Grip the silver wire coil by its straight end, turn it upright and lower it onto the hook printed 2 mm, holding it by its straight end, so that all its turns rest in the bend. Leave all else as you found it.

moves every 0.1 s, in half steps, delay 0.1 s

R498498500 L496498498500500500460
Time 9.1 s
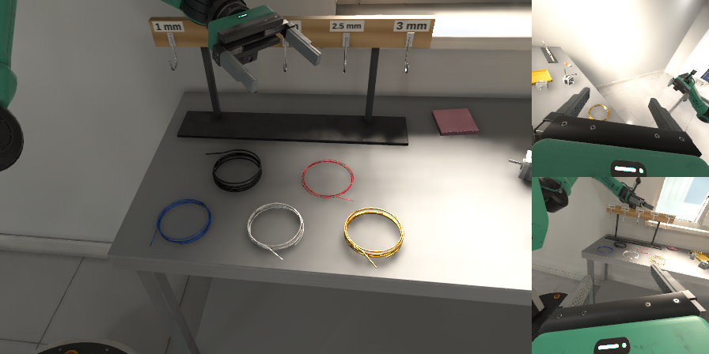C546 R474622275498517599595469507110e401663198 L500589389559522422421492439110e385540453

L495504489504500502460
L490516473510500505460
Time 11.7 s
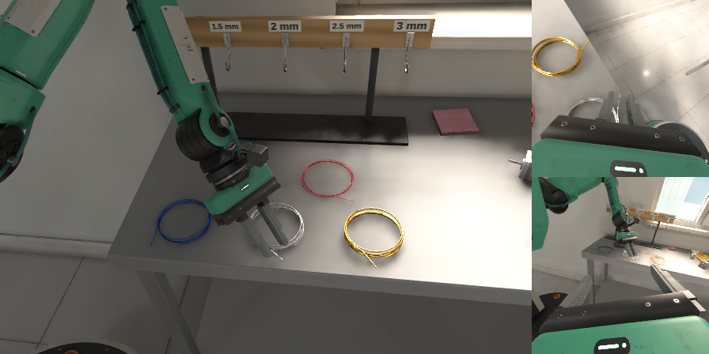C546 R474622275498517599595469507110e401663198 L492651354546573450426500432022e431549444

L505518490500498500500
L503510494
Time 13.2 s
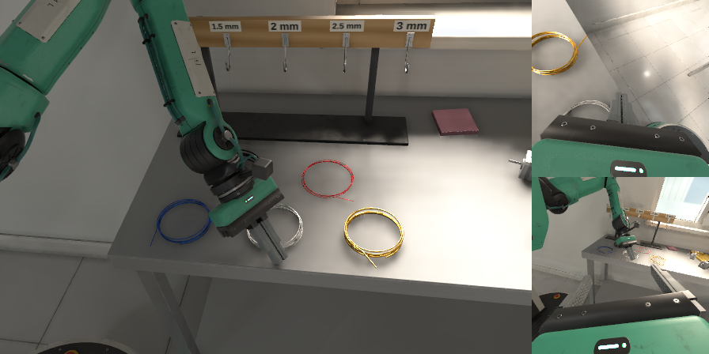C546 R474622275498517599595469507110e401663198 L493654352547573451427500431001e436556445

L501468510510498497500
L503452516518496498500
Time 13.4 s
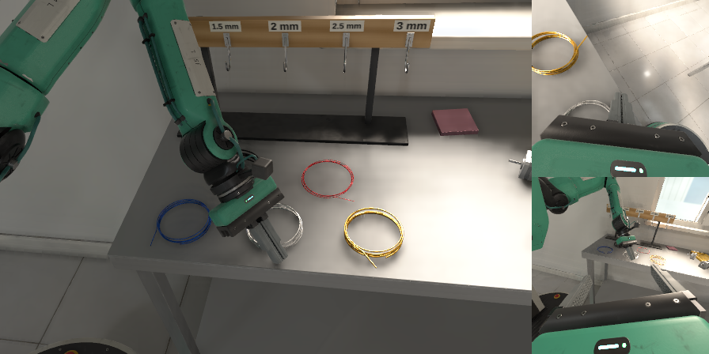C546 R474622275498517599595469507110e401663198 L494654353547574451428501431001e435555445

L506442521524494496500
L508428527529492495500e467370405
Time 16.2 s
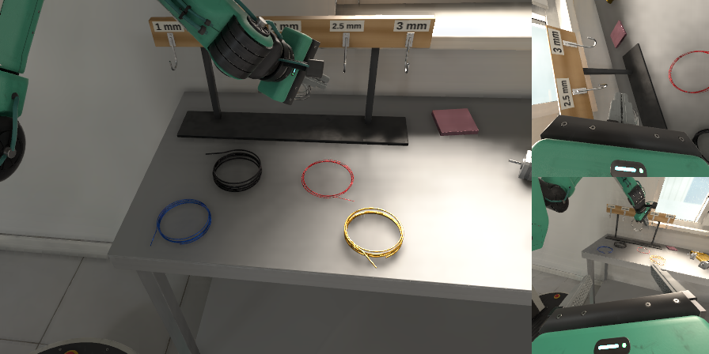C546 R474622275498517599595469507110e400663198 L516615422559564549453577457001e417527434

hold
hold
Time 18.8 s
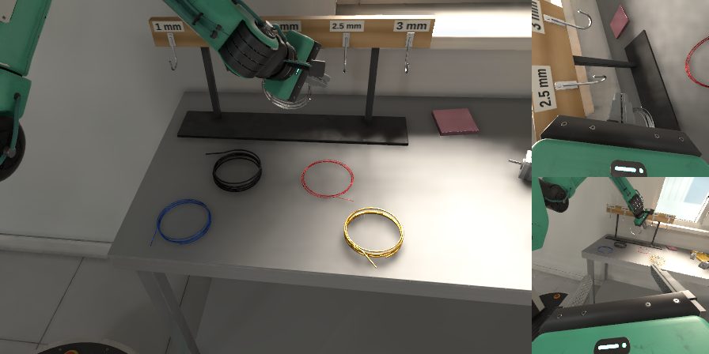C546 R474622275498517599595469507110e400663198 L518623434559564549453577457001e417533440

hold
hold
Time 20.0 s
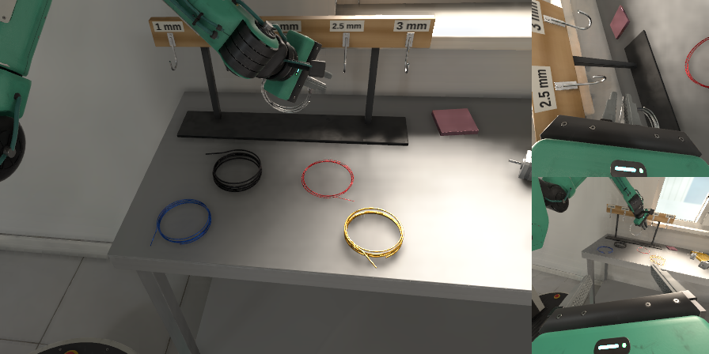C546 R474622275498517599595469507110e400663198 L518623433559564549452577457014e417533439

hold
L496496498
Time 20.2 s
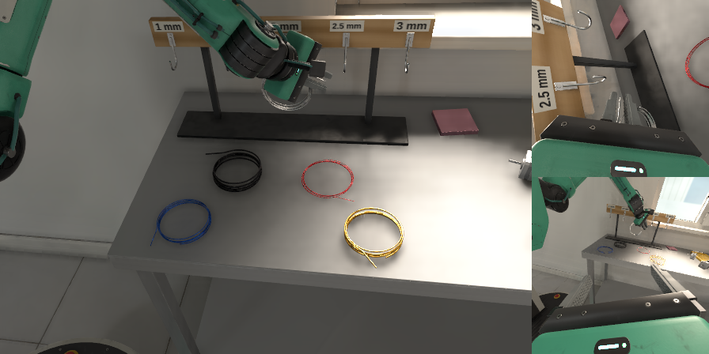C546 R474622275498517599595469507110e400663198 L518623433559564549452577457014e418533439

L491490489
L486480479
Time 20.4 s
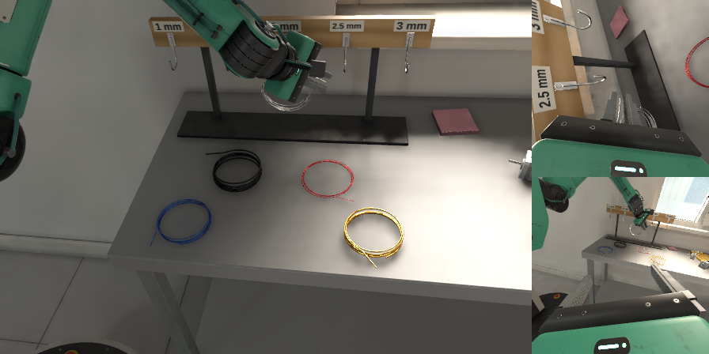C546 R474622275498517599595469507110e400663198 L518623433559564549452577457014e417533439

L477470468e491484489
L470464457e485480487
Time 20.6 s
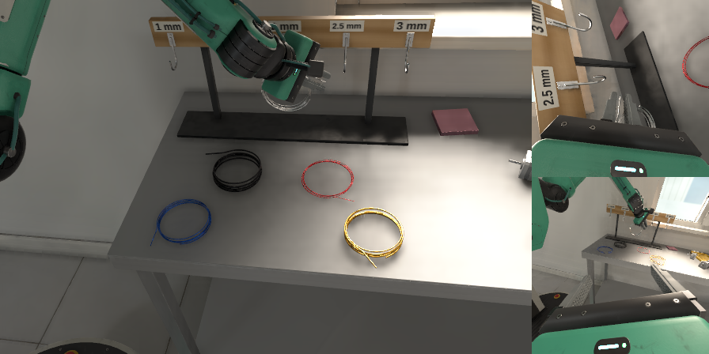C546 R474622275498517599595469507110e400663198 L517621431559564549452577457014e417531439

L463460448e482474480
L455458442e478484494
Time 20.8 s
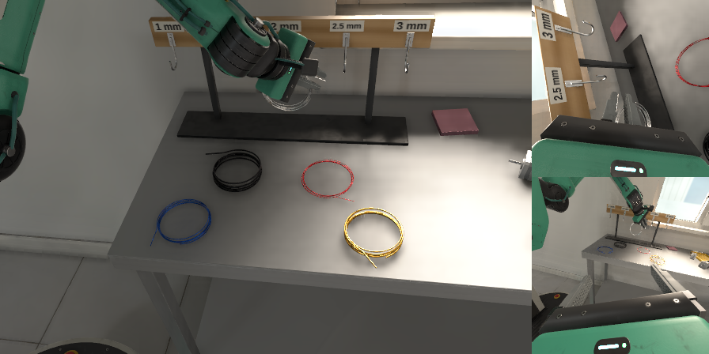C546 R474622275498517599595469507110e400663198 L514618427559564549453577457014e414529437

L455458444e479498508
L456466452e482496502
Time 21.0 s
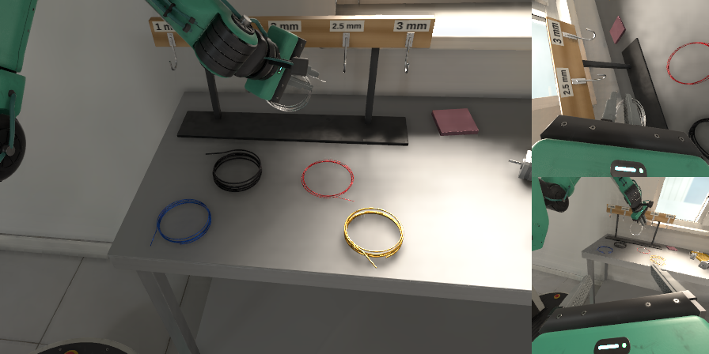C546 R474622275498517599595469507110e401663198 L510613421559564549453577457014e412527436

L464472458e487490493
L471476467e494498499
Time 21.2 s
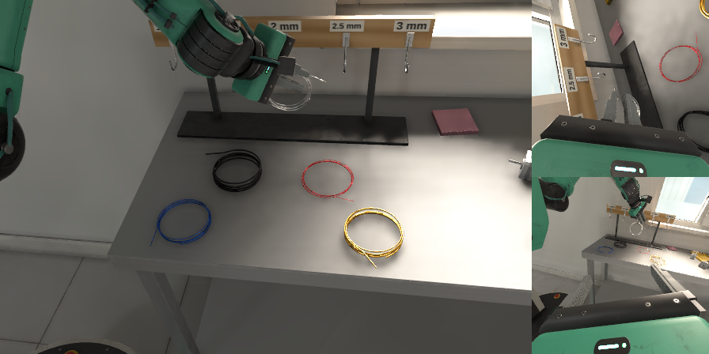C546 R474622275498517599595469507110e401663198 L507610417559564549453577457014e409527437

L484486482e499504506
Le504504504
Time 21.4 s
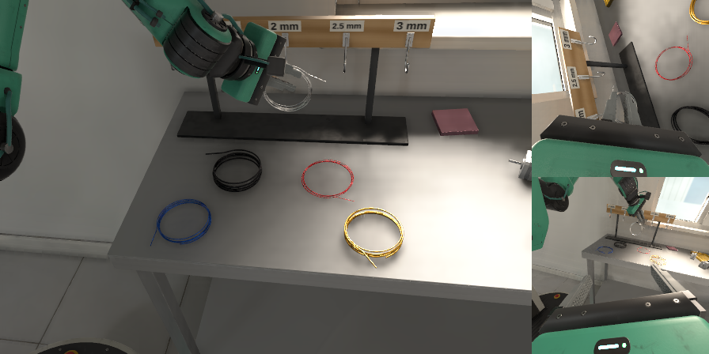C546 R474622275498517599595469507110e401663198 L502607412559564549453577457014e408526437

L498498500
hold
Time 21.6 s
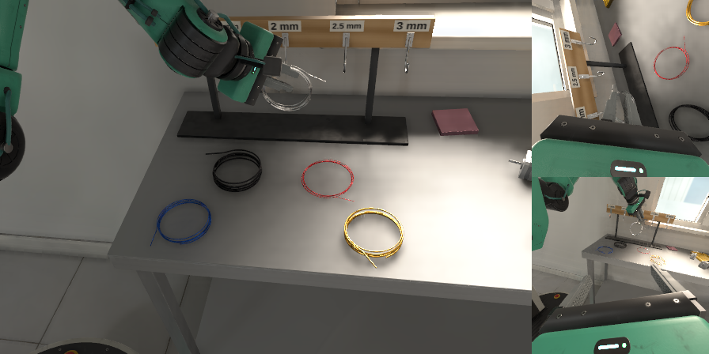C546 R474622275498517599595469507110e401663198 L502607411559564549453577457014e407526438

hold
hold
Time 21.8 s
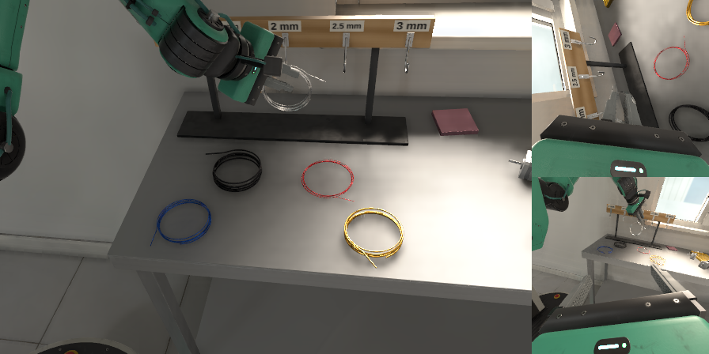C546 R474622275498517599595469507110e401663198 L502607411559564549453577457014e407526438

hold
hold
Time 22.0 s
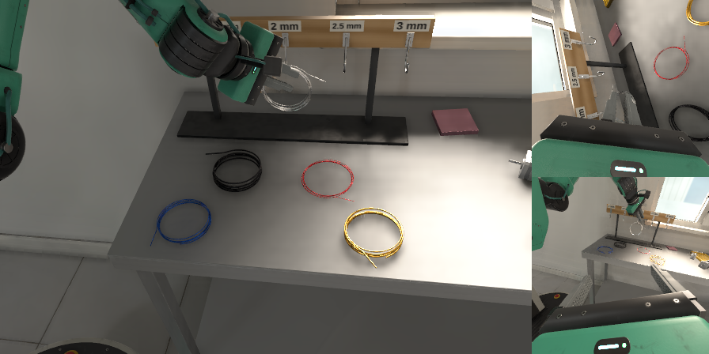C546 R474622275498517599595469507110e401663198 L502607411559564549453577457014e407526438

hold
hold
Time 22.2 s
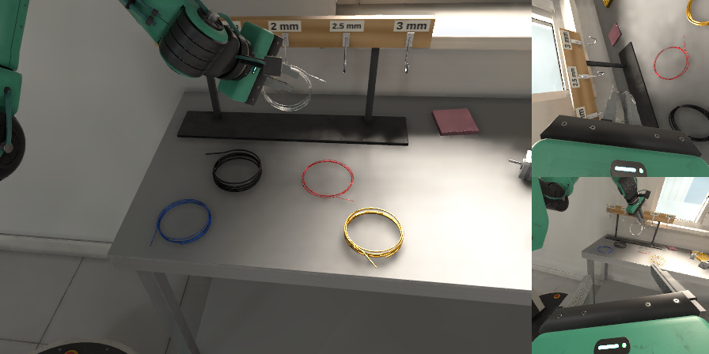C546 R474622275498517599595469507110e401663198 L502607411559564549453577457014e407526438

hold
hold
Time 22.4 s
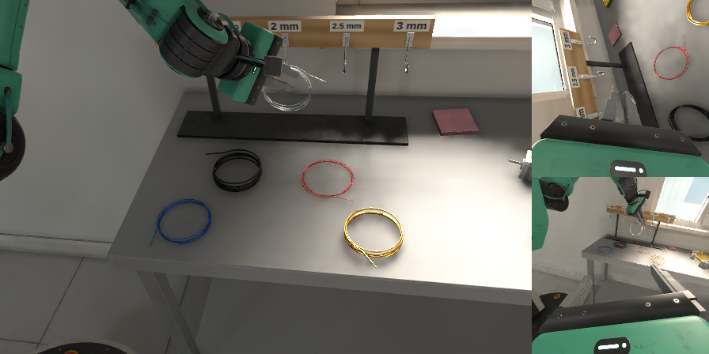C546 R474622275498517599595469507110e401663198 L502607411559564549453577457014e407526438

done
